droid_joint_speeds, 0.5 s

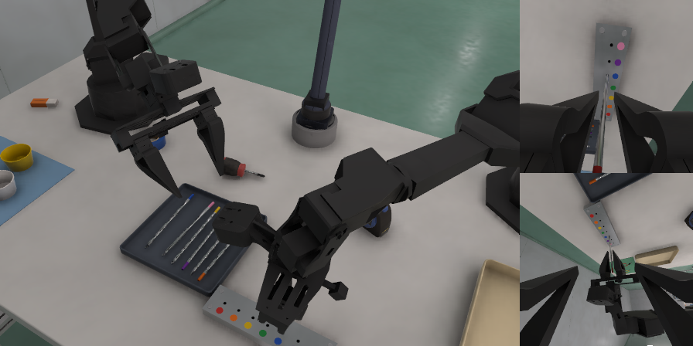R joints 44 12 88 20 39 -27, 430 -58 213, 34 61 -71, -87 50 2, 66. L joints 37 49 38 11 89 -59, 501 92 91, -6 -19 -98, 99 -11 -4, 18. Camera 841 185 637, -70 -26 -66, -35 94 0

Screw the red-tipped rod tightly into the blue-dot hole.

[0.00, 0.00, 0.00, 0.00, 0.00, 0.00, 0.00, 0.13, -0.25, 0.43, -0.36, -0.41, 2.13, 0.73]
